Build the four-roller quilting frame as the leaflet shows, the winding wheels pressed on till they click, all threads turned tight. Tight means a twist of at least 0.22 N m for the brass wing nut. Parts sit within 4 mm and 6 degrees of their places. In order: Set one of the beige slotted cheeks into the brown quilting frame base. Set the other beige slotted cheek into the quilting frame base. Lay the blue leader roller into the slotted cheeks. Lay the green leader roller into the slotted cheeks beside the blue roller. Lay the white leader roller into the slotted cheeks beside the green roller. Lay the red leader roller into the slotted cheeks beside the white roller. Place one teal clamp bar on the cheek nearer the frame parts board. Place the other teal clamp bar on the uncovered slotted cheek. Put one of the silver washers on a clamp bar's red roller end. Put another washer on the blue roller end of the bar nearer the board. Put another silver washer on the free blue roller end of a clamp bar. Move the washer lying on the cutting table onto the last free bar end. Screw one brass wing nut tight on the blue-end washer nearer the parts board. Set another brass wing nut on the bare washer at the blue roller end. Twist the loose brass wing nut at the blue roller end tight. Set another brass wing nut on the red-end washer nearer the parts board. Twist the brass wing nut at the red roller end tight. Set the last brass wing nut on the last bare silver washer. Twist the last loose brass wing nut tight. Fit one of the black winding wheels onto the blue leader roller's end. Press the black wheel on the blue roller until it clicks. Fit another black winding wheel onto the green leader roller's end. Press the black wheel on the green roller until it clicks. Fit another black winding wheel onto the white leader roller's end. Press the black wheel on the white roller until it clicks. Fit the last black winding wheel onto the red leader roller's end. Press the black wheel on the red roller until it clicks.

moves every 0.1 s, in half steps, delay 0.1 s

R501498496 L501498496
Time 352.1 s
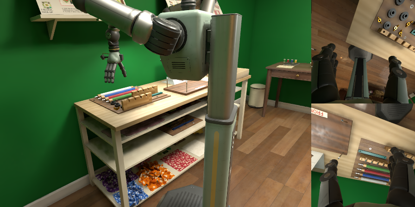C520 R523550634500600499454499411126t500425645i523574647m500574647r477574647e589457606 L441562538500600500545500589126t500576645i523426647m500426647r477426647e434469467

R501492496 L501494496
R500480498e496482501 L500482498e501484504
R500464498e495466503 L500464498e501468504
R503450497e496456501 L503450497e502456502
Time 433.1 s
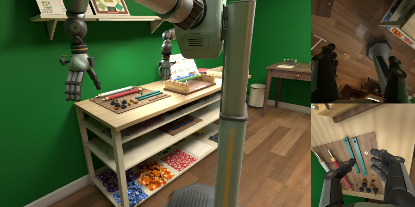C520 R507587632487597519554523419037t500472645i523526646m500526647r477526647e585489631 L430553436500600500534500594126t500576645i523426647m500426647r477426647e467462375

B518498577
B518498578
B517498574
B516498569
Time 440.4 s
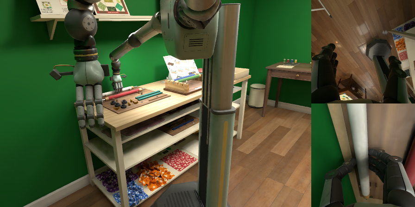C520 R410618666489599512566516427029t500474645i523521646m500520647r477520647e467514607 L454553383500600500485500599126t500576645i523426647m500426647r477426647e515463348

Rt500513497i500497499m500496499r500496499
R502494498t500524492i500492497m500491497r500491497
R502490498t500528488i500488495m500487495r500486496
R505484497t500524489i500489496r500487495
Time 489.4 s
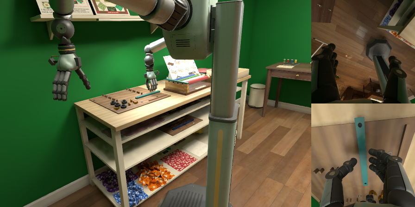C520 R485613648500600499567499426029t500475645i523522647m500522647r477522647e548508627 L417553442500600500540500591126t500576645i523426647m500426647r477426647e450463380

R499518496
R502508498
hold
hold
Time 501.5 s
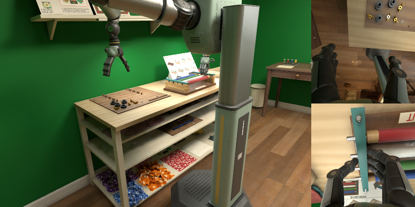C520 R613599722497600500427498432021t500479645i523519646m500518647r477519647e641501658 L442553541500600500574500567126t500576645i523426647m500426647r477426647e447463470

R494438480500484500500t500497500
R487436464500468500500
R480444453500458498500e533468489
R481462457500460498500e522468495
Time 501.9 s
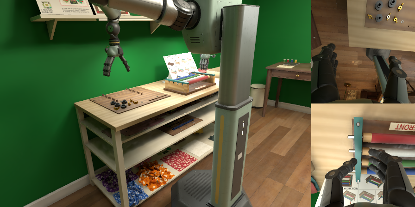C520 R611587717498600500440499420029t500476645i523522646m500523646r477522647e648496656 L443553541500600500574500567126t500576645i523426647m500426647r477426647e447463470

R486480468498472500500e509484496
R494490482498484500500
hold
hold
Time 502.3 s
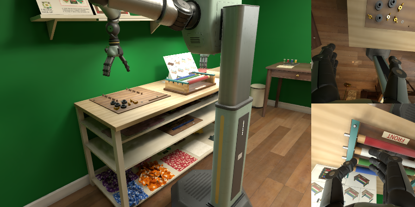C520 R609583711499600499455499411029t500476645i523522646m500523646r477522647e652492655 L442553541500600500574500567126t500576645i523426647m500426647r477426647e447463470

hold
R499498496i500501500r500501500
Rt500493503i500511503m500507503r500513502
Rt500476505i500538503m500524505r500534503
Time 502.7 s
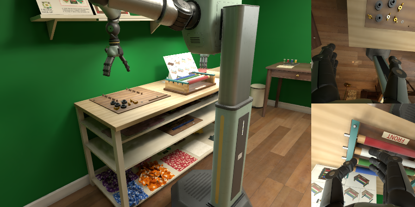C520 R609583711499600499455499411030t500476645i523522646m500523646r477523647e652492655 L443553541500600500574500567126t500576645i523426647m500426647r477426647e447463470

Rt500463503i500564493m500540502r500561494
Rt500458499i500562485m500543498r500565483
Rt500468496m500531495r500549479
hold
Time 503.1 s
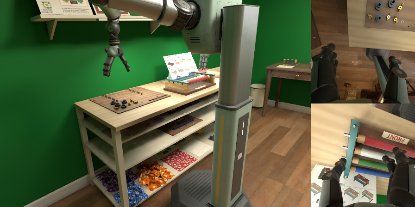C520 R609583711499600499455499411106t500441649i523585642m500564650r477585642e652492655 L442553541500600500574500567126t500576645i523426647m500426647r477426647e447463470

Rt500487496i500511492r500511491
Ri500508494
Rt500496499i500507495
Ri500504497 B501503505
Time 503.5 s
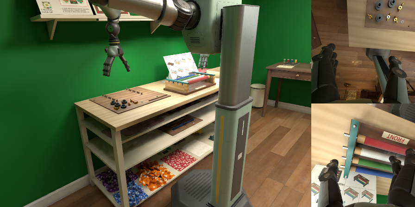C520 R609583711499600499455499411126t500425645i523600632m500573647r477602629e652492655 L442553541500600500574500567126t500576645i523426647m500426647r477426647e447463470

B502510517
B504520532
B506530546
B508537557
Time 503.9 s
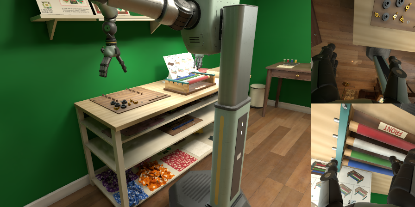C520 R592584710498600499461498408126t500424645i523603629m500574646r477602629e642492656 L438553529499600500569501572126t500576645i523426647m500426647r477426647e446463462

B508543566
R501496496 B508546572
B508546573
B508543569
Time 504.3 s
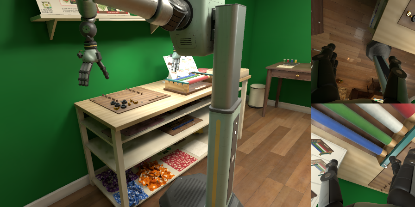C520 R537583697499600499481499402126t500424645i523602629m500574646r477602629e600492654 L422554488500600500553500585126t500576645i523426647m500426647r477426647e446463426

B507540564
B506535555
B505527542
B504518529
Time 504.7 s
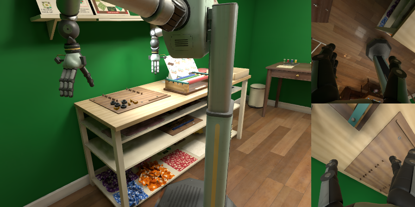C520 R493582676499600499498499400126t500424645i523602629m500574646r477602629e561492646 L418554450500600500537500593126t500576645i523426647m500426647r477426647e452463392

B502508515
B503505510
B508508517
B514516532
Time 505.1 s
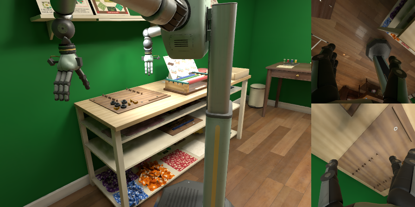C520 R482583670499600498503499400126t500424645i523602629m500574646r477602629e548492641 L418553441500600500532500595126t500576645i523426647m500426647r477426647e455463382

B519523547
B523529557
B527534567
B528537571
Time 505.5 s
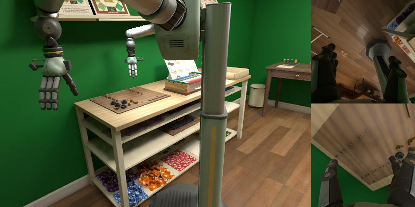C520 R444583651499600498518498402126t500424645i523602629m500574646r477602629e518492634 L415554414500600500518500598126t500576645i523426647m500426647r477426647e461463364

B528537573
B527534568
B525531564
B521526554
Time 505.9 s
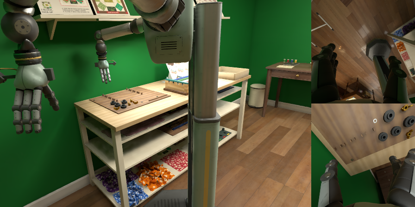C520 R397583613500600498539499408126t500424645i523602629m500574646r477602629e473492612 L419553376500600500496500600126t500576645i523426647m500426647r477426647e474463337

B516521542
B512514529
B506507514
hold
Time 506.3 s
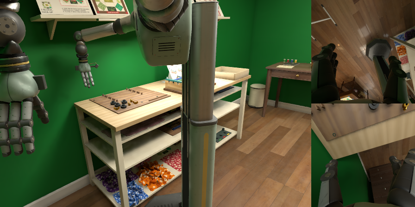C520 R376582589500600499549499413126t500424645i523602629m500574646r477602629e448492595 L425554356500600501485499599126t500576645i523426647m500426647r477426647e486463322

hold
hold
hold
hold
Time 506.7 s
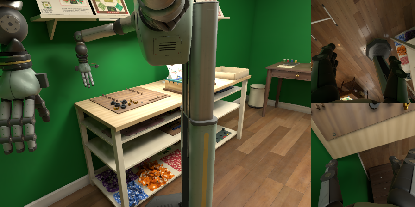C520 R376583590500600498549498413126t500424645i523602629m500574646r477602629e447492594 L425553357500600500485500599126t500576645i523426647m500426647r477426647e486463321

hold
hold
hold
hold
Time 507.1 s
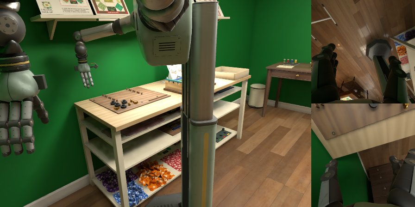C520 R376583590500600498549499413126t500424645i523602629m500574646r477602629e447492594 L425553356500600500485500599126t500576645i523426647m500426647r477426647e486463321

hold
R502504498e495508497 L502506498e496506501
R500518498e495522497 L502520498e496520501
R502534498e495536497 L502536498e496534501
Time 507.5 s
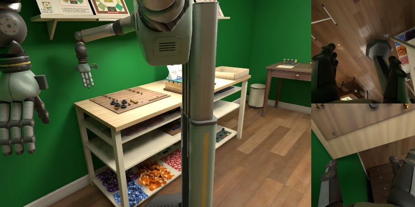C520 R376584590500600498549499413126t500424645i523602629m500574646r477602629e447492594 L425554357500600500485500599126t500576645i523426647m500426647r477426647e486463321

R502546498e495542497 L502548498e494540501
R502544498e495540497 L502544500e494538501
R502538498e495538497 L502538500e496534501
R502530498e497536497 L502532498e498532502
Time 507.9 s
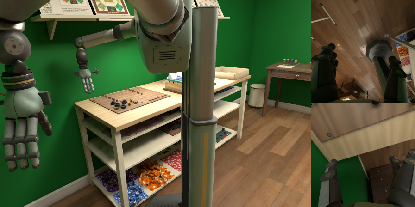C520 R376594590500600498549499413126t500424645i523602629m500574646r477602629e446500594 L425564357500600500485500599126t500576645i523426647m500426647r477426647e485471321

R502530498e497534497 L502530498e498534502
R502534500e497536497 L502534498e496536501
R502532500e497536497 L502534498e496534501
R502530498e497534497 L502532500e498532502
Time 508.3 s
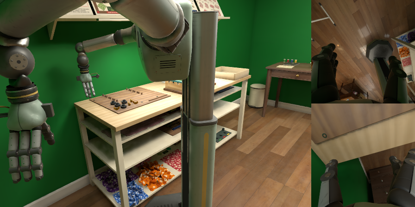C520 R376601590500600498549499413126t500424645i523602629m500574646r477602629e446508594 L425572357500600500485500599126t500576645i523426647m500426647r477426647e485479321

R502522498e498534500 L502524500e500532502
Re498524500 Le500520502
hold
R502498498
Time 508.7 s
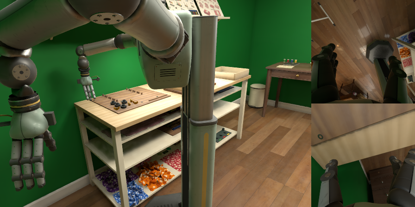C520 R376605590500600498549499413126t500424645i523602629m500574646r477602629e447514594 L424576357500600500485500599126t500576645i523426647m500426647r477426647e486486321

L502502498
L502502498
Rt500501500m500498500
R502498502500498500500t500505500m500495500
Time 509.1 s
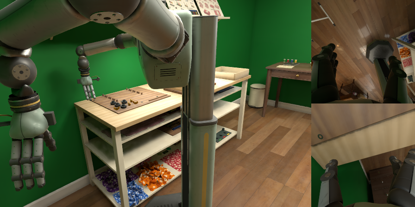C520 R376605590500600498549499413126t500424645i523602629m500574646r477602629e447514594 L425576357500600500485500599126t500576645i523426647m500426647r477426647e486485321

R502498509500496500500t500508500m500492500
R501500513500494500500t500510499m500490500
R500502518500492500500t500510499m500489500
R502502521502488500500t500509499m500489500
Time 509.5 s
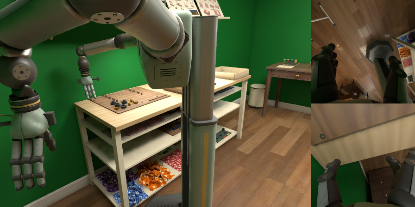C520 R376606592500600498552498415112t500434645i523602629m500564647r477602629e447514594 L425576357500600500485500599126t500576645i523426647m500426647r477426647e486485321

R501500523502488500500t500507500m500489500
R501500523500488500500t500506500m500489500
R501500523500488502500t500506500m500488500
R501502523500488502500t500507499m500488495
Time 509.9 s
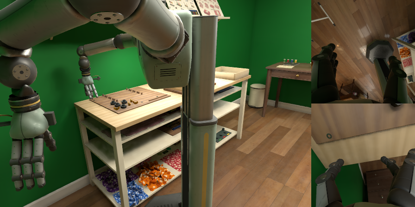C520 R375606597500600498560498420091t500442645i523602629m500551647r477602629e446514593 L425576357500600500485500599126t500576645i523426647m500426647r477426647e486485321

R503502525502488500500t500508500m500488491
R501500523502488500500t500509500m500489487
R499500522500488500500t500509499m500490488
R501502523500490500500t500509495m500490492
